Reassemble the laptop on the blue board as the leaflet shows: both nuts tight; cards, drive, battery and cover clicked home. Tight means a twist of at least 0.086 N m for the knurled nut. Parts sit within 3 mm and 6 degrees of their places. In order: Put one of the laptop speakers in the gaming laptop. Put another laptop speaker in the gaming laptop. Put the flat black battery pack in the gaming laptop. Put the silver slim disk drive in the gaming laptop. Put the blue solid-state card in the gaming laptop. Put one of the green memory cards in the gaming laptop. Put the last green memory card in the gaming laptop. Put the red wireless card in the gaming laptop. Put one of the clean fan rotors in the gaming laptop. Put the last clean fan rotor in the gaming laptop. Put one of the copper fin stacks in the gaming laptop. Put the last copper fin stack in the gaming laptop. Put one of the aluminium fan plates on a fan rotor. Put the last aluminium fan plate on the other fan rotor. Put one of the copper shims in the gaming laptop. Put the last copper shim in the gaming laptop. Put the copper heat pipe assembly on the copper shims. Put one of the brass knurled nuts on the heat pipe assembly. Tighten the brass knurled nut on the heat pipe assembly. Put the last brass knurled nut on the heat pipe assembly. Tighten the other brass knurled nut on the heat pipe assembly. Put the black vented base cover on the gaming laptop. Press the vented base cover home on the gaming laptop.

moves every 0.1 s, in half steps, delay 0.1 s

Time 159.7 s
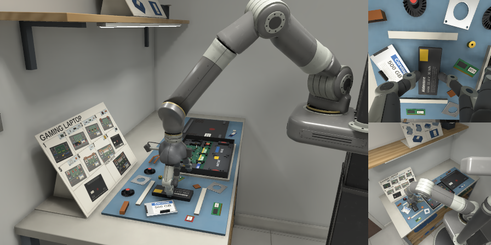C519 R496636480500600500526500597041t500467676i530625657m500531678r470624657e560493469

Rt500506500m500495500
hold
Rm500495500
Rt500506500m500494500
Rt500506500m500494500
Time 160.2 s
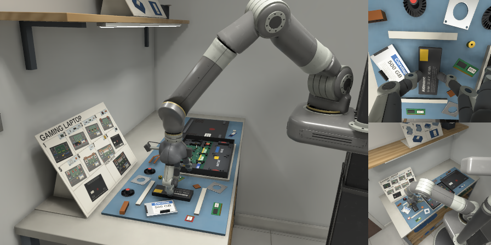C519 R496636480500600500526500597034t500471676i530625657m500528678r470624657e561492469

Rt500506500m500494500
Rt500502499m500493499
Rt500501499
Rm500492499
hold
Rt500511497i500498501m500485495r500499501
Rt500528489i500495505m500461481r500494505
Rt500542478i500493506m500443462r500493506
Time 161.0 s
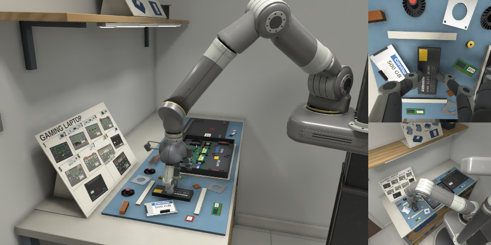C519 R496635481500600500526500597031t500472677i530623658m500526679r470624657e561492469

Rt500546474i500492506m500438455r500493506
R501496498i500492506r500492506
R501484498i500492506r500492506
R500476500i500492505r500492506
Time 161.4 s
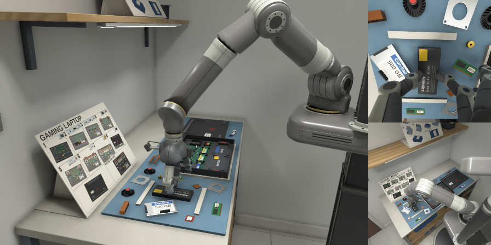C519 R496635480500600500526500597030t500472676i530615665m500526679r470615665e561492469

R501476502i500492505r500492505
R501482502i500492505r500492505
R498488501i500492505
Ri500492505r500494503
